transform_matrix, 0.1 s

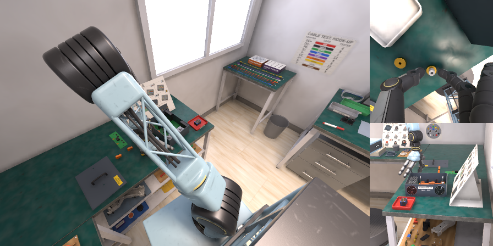R 537 54 35, -3 -5 -100, -53 -85 6, 31, tips 0 -28 176, 30 122 159, 0 26 178, -30 125 157. Camera 7 160 862, 57 -38 -73, -55 -84 0
matrix: 0.847 -0.531 -0.026 0.537 -0.532 -0.845 -0.049 0.054 0.004 0.056 -0.998 0.035; gripper: 0.031; thumb: 0.000 -0.028 0.176; index: 0.030 0.122 0.159; middle: 0.000 0.026 0.178; ring: -0.030 0.125 0.157

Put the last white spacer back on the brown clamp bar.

matrix: 0.846 -0.532 -0.025 0.536 -0.532 -0.845 -0.048 0.054 0.004 0.054 -0.999 0.035; gripper: 0.027; thumb: 0.000 -0.024 0.177; index: 0.030 0.125 0.157; middle: 0.000 0.023 0.179; ring: -0.030 0.124 0.157
